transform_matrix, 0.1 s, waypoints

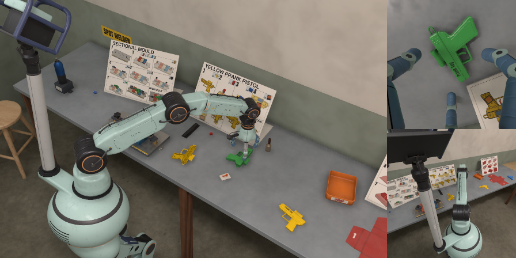R 539 -384 72, 0 1 -100, 86 50 0, 100, tips 0 -58 147, 50 29 147, -50 29 146. Base. Camera -675 -955 1444, 59 42 -68, 58 -82 0
matrix: -0.504 0.864 -0.003 0.539 0.864 0.504 0.010 -0.384 0.010 0.002 -1.000 0.072; gripper: 0.100; thumb: 0.000 -0.058 0.147; index: 0.050 0.029 0.147; middle: -0.050 0.029 0.146
base: 0.000 0.000 0.000

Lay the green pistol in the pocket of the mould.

matrix: -0.502 0.865 0.000 0.540 0.865 0.502 0.006 -0.384 0.005 0.003 -1.000 0.072; index: 0.051 0.029 0.146
